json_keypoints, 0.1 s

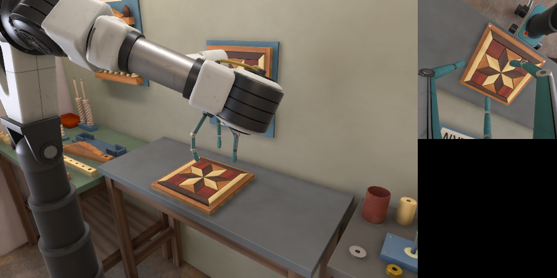R 424 -264 138, 0 -1 -100, 1 100 -1, 122, tips 0 -68 199, 58 34 200, -58 34 200. Base. Camera -253 -787 563, 71 58 -40, 62 -78 -4
{"arm": {"points": [423.7, -263.8, 257.8, 423.7, -335.4, 138.2, 424.5, -193.4, 137.4], "thumb": [0.0, -67.8, 199.3], "index": [58.1, 33.7, 199.9], "middle": [-58.2, 33.8, 199.8]}, "base": [0.0, 0.0, 0.000]}

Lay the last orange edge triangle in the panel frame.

{"arm": {"points": [424.0, -262.4, 267.6, 423.5, -336.9, 147.9, 424.4, -189.0, 147.3], "thumb": [0.0, -70.4, 199.2], "index": [60.8, 35.3, 199.8], "middle": [-60.5, 35.5, 199.7]}, "base": [0.0, -0.1, 0.000]}
